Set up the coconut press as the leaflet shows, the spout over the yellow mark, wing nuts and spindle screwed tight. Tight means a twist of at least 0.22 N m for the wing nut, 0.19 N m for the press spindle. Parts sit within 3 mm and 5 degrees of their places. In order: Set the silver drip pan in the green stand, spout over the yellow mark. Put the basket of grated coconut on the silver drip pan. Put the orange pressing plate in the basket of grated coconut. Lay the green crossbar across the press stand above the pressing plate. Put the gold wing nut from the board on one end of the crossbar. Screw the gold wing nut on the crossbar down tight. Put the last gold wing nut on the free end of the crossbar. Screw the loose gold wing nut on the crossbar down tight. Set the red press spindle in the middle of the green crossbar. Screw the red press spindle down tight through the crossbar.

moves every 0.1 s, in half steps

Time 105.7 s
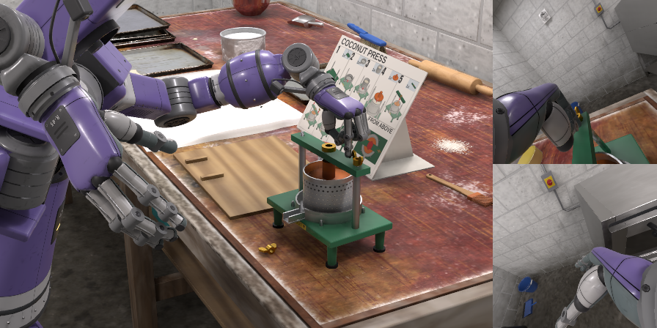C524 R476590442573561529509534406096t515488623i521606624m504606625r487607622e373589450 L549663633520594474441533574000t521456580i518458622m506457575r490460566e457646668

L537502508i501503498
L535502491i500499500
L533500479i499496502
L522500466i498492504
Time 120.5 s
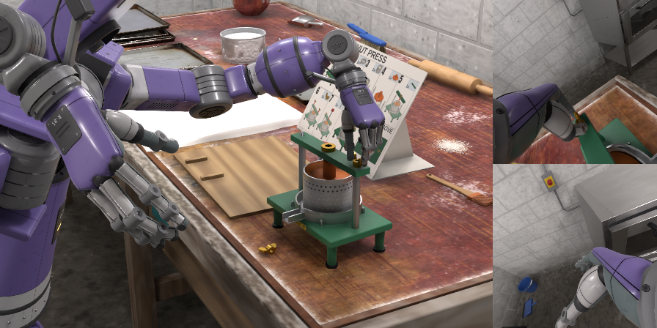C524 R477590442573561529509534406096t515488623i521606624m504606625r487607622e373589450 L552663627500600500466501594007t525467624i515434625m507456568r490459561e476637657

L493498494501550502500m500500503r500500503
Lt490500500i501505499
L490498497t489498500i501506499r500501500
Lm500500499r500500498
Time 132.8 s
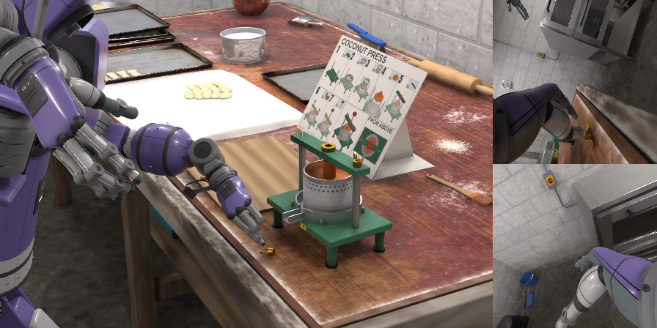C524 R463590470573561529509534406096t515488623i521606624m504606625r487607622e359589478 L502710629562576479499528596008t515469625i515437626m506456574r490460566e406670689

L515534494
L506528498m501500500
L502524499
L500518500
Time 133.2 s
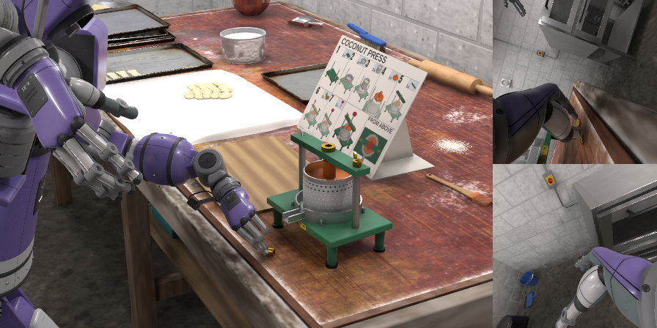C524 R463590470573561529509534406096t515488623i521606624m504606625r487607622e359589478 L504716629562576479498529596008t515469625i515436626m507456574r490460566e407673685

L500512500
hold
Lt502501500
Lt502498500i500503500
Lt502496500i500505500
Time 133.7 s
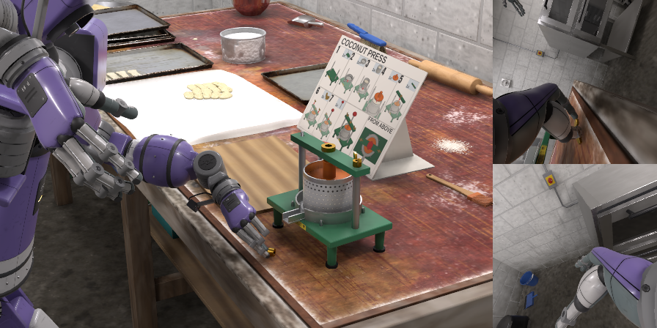C524 R463590470573561529509534406096t515488623i521606624m504606625r487607622e359589478 L504717629562575479498528596006t513468624i515437626m507456574r490460566e407674685

Li500505500
Lt502496500i501506500
Lt502500500i500502499
Lt503492497i502510496m500500499r500500499
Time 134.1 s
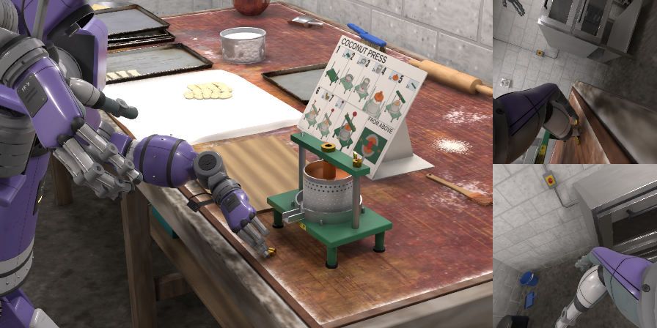C524 R463590470573561529509534406096t515488623i521606624m504606625r487607622e359589478 L504717629562576479498528596001t513465624i516441626m507456574r490460566e407674685

Lt504483493i503518492m500500497r500500497
Lt505476491i505523490
Lt504480493i503519492m500500497r500500497
Lt503488496i502512496m500500497r500500497
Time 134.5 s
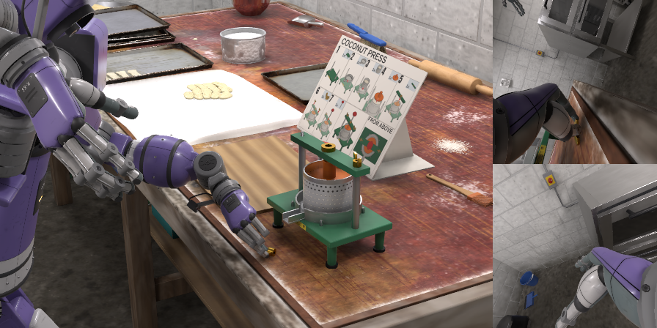C524 R463590470573561529509534406096t515488623i521606624m504606625r487607622e359589478 L504717629562576479498528596000t513464623i516443625m507456571r490460562e407674685

Lt504491497i502510497m500500497
Lm500500497r500500497
Lm500500497
Lm500500497r500499497
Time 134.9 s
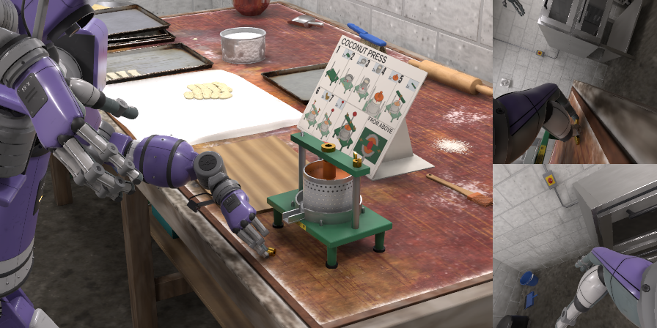C524 R463590470573561529509534406096t515488623i521606624m504606625r487607622e359589478 L504717629562576479498529596000t513464623i516442626m507456567r490460559e407674685

hold
L500500500m500500497
L500496500r500499499
L500488500
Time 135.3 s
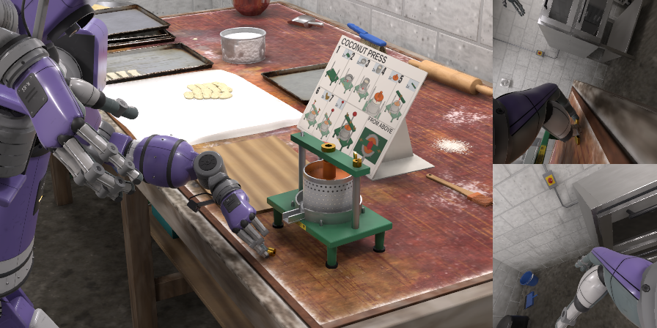C524 R463590470573561529509534406096t515488623i521606624m504606625r487607622e359589478 L504717629562576479498528596000t514464624i516442626m507456564r490458557e407674685

L500476500498498501500t502490497m500499499r500499499
L500464500497496503500
L501452502490494508500
L503444503483488513500
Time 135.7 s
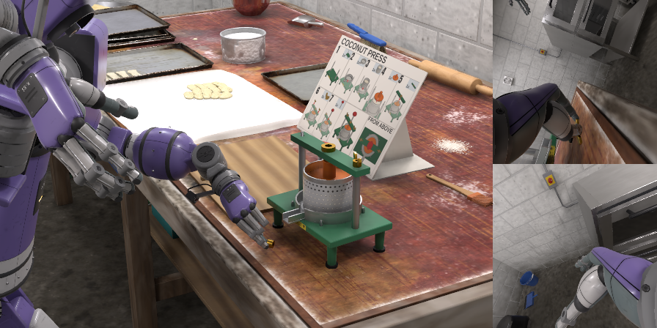C524 R463590470573561529509534406096t515488623i521606624m504606625r487607622e359589478 L504710629560577478495531595001t515464624i516442626m507455563r490457556e407671688

L503442503476482517500
L507438506470478522500
L507438508467476525500
L508438510467474527500t501489497i502511496
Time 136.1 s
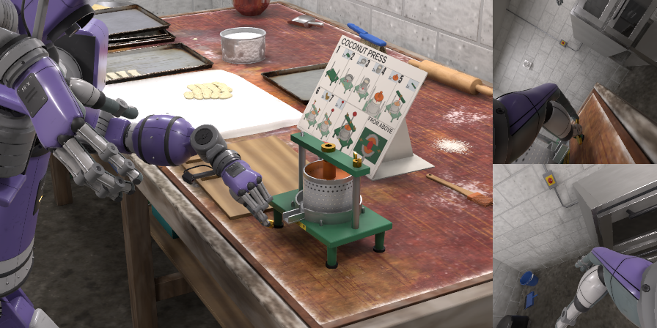C524 R463590470573561529509534406096t515488623i521606624m504606625r487607622e359589478 L504697630552580471475547585001t515464624i516443626m507455563r490457556e407668691

L509438514468474529500
L511438517468474529500
L514438520469472531500t501486495i501514495
L515442522469472533500t502484494i502516494
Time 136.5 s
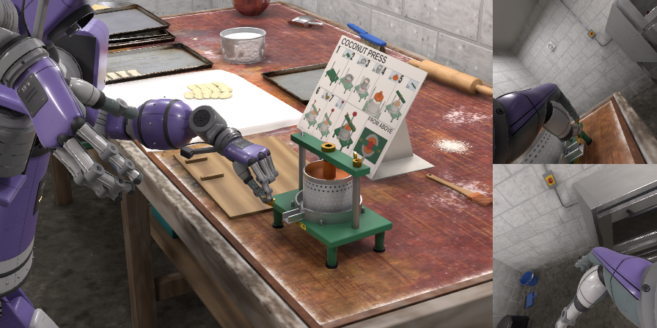C524 R463590470573561529509534406096t515488623i521606624m504606625r487607622e359589478 L506685633541583462450556566000t514464624i517443625m507455563r490457556e407664695

L519440527470470534500t503482493i503518493
L520444531471470536500t503480492i503521491
L523446534473472536500t504478491i502523489
L527448539473470538500t505486495i497515493m500500499r500499500
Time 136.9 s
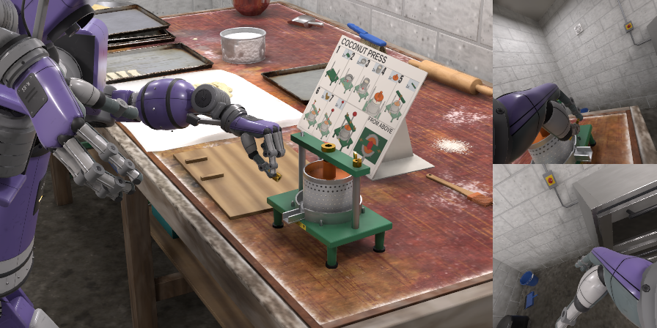C524 R463590470573561529509534406096t515488623i521606624m504606625r487607622e359589478 L510673639529583452425551541000t509460622i525446625m507455563r490457556e410657700

L529452543476470539500t509494498i493508496e524456525
L529456545477470541500t512493499e525454523
L530460547477472541500t510491498i499509497e528460518
L531466550478472540500t505489497i501509497e531462514
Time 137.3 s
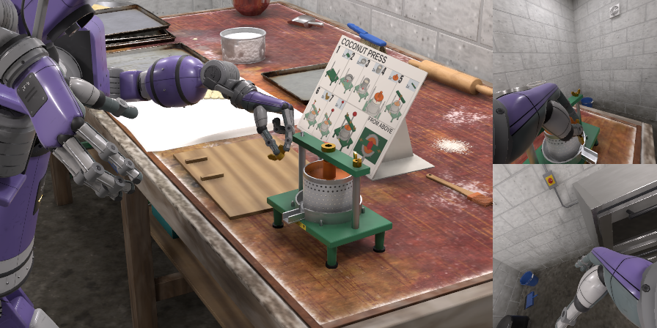C524 R463590470573561529509534406096t515488623i521606624m504606625r487607622e359589478 L515664647517580443407532517001t517465624i516443625m507455562r490456556e416648704

L534472551481472541500
L534476551483474540500t500488496i502511496
L535482553485474540500t499490497i501510497
L535486555485476542500
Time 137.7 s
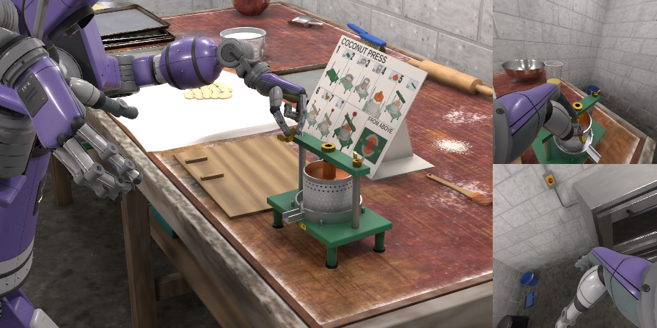C524 R463590470573561529509534406096t515488623i521606624m504606625r487607622e359589478 L522659658506575434400504495001t516464624i516442626m507455562r490456556e424642706

L535492555486476543500
L535496553488476543500t502487496i502512496
L529504545490480538500t502485494i503515494
L525506538492484531500t502483494i503517493
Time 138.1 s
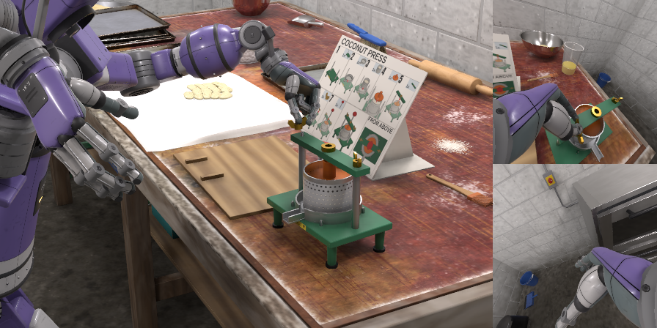C524 R463590470573561529509534406096t515488623i521606624m504606625r487607622e359589478 L528657669495569428406473481000t515464624i516442626m507455562r490456556e435640703

L516510526496488523500t502485495i503515494
L510508516499492513500t502488496i502512495
L504504505500496506500t502490497i501510497
hold
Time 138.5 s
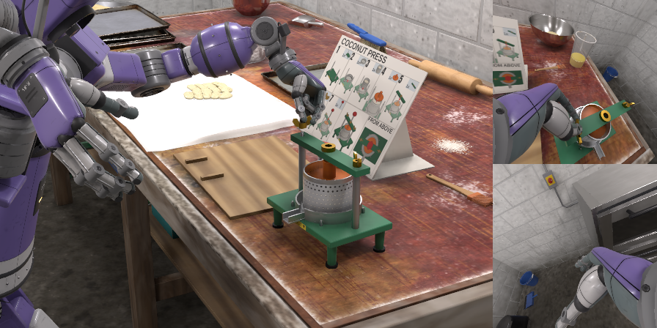C524 R463590470573561529509534406096t515488623i521606624m504606625r487607622e359589478 L531659672492566425411462476000t515464624i517442625m507455562r490456556e440639700

L500500500
L500500500500500500500
hold
L500500500
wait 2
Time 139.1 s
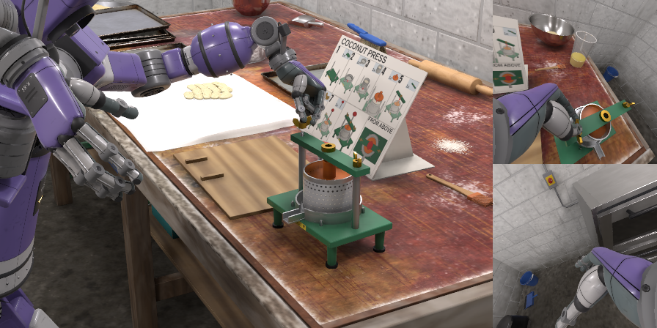C524 R463590470573561529509534406096t515488623i521606624m504606625r487607622e359589478 L531659672492566425411462476001t515464624i516442626m507455562r490456556e440639700

L500504500
L500508500500500496500
L501512502500500494500t501490497
L501510502500500494500
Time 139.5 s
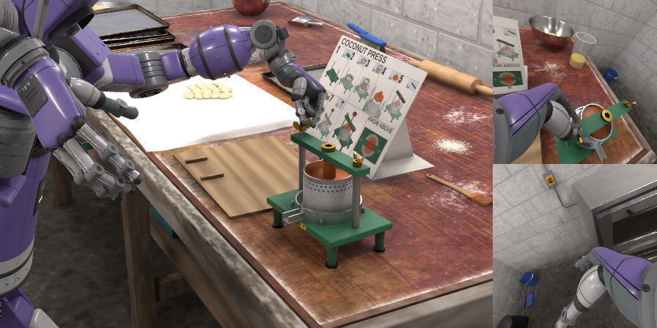C524 R463590470573561529509534406096t515488623i521606624m504606625r487607622e359589478 L531661672494566425410464476001t514464624i516442626m507455562r490456556e439640701

L503508501
L502508499
hold
L499504498
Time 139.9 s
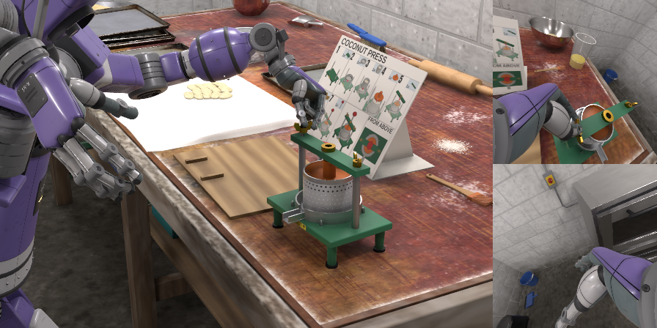C524 R463590470573561529509534406096t515488623i521606624m504606625r487607622e359589478 L531662672494566425409465476001t515464624i516442626m507455562r490456556e439641701

hold
L497504499t500488496i502513495
Lt500485495i503516494
L498504501t500483494i503518493
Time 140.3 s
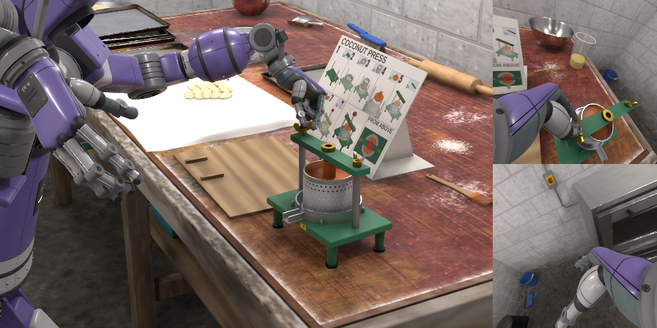C524 R463590470573561529509534406096t515488623i521606624m504606625r487607622e359589478 L531662672494566425409465476000t515464624i516443626m507455562r490456556e438641701

L499504503t500480492i503519491
Lt500478491i504522490
L501506502t500477491i504522490
L503506501t500478491
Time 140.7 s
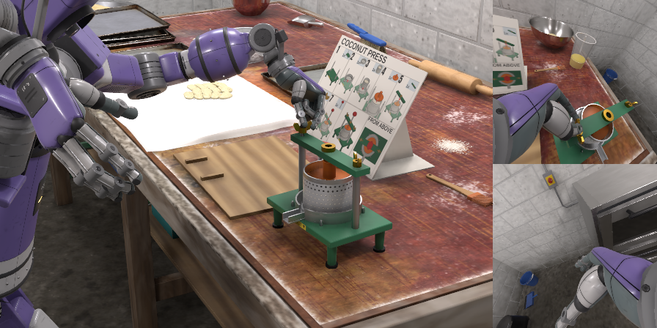C524 R463590470573561529509534406096t515488623i521606624m504606625r487607622e359589478 L531662672494566425409465476000t516464624i518443625m507455562r490456556e438641701

L502508499
L501508497
L500510500
L502510499502502499500
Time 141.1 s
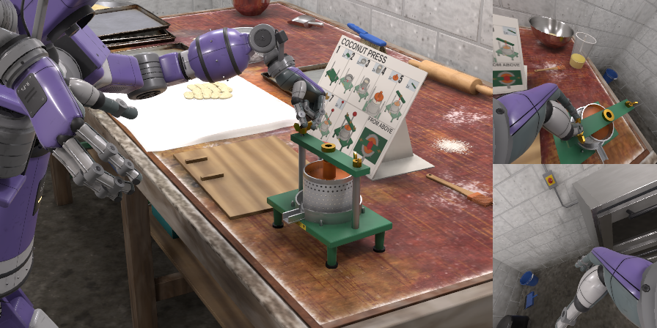C524 R462590470573561529509534406096t515488623i521606624m504606625r487607622e359589478 L531662673494566425409465476000t517464624i519443625m507455562r490456556e438641701

L503510497502516499500
L504508494500530500500
L506508493500538500500
L506508493500538500500
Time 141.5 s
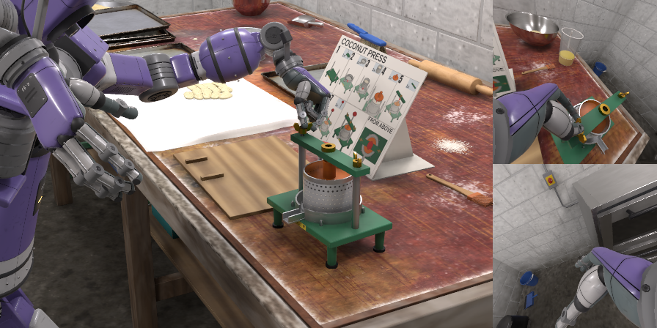C524 R463590470573561529509534406096t515488623i521606624m504606625r487607622e359589478 L531663672480566428406465495000t518464624i519443626m507455562r490456556e445641697

L502504495502524499500
L500500496
L499498498t496478491
L500498500500502500500
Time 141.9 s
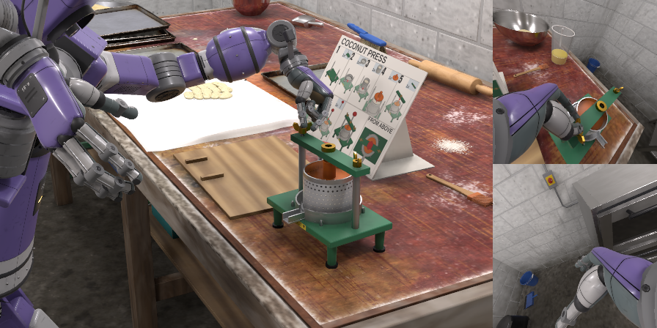C524 R463590470573561529509534406096t515488623i521606624m504606625r487607622e359589478 L531662671474567430406465501000t516464624i519443626m507455562r490456556e449640695

hold
hold
hold
L502498499
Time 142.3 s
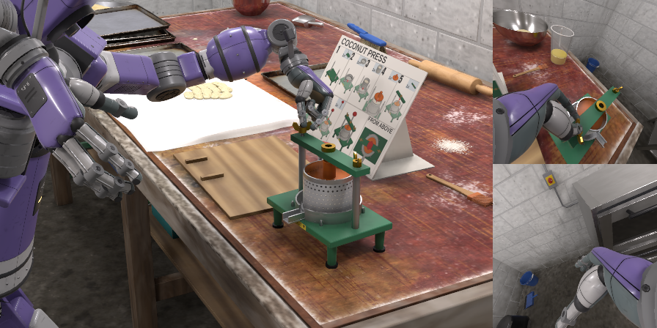C524 R462590470573561529509534406096t515488623i521606624m504606625r487607622e359589478 L531662671474567430406465502000t515464624i519443625m507455562r490456556e449640695

L502492499500498500500
L500486500500492500500
L499486503501484502500t503479491
L496488506500474504500t507479491
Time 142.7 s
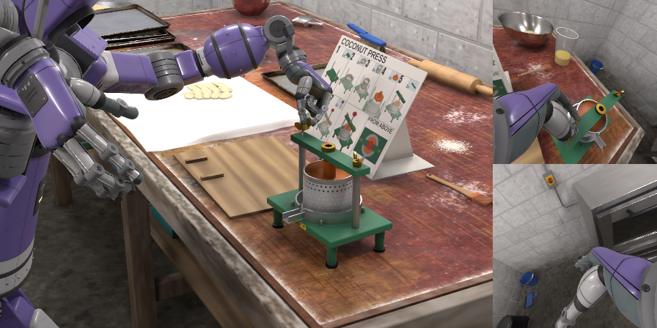C524 R463590470573561529509534406096t515488623i521606624m504606625r487607622e359589478 L531659672478567429407464495000t507461622i519445625m507455562r490456556e448640696

L496492506500468504500t510483494i500517493
L495494504500468504500t511490498i499510496
L496496501499476503500t512493499i499508497
Lt510491498
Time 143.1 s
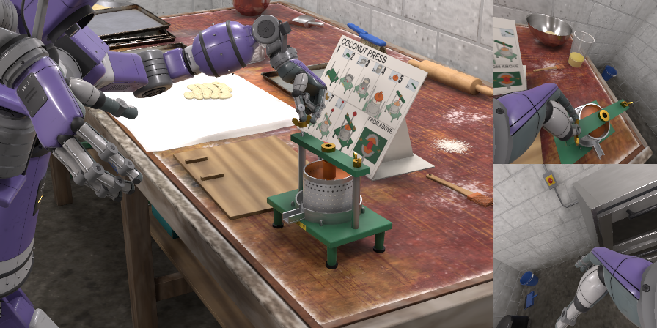C524 R463590470573561529509534406096t515488623i521606624m504606625r487607622e359589478 L530658672491566425411462477001t514465624i516443626m507455562r490456556e441640700

hold
Lt502489497i501509497
hold
hold
